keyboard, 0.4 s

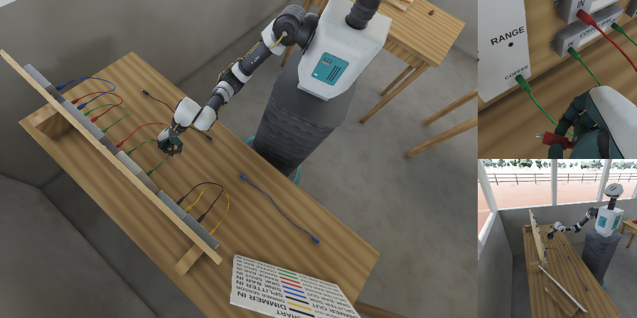R -176 869 370, 16 88 -45, -95 26 16, 2, tips 17 34 106, 19 58 108, 6 44 63, -10 43 57, -22 41 51. Base. Camera 1009, 10 92 38, 99 -11 0

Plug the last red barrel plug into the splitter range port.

> a31 r23 s9 e16 l4 x2
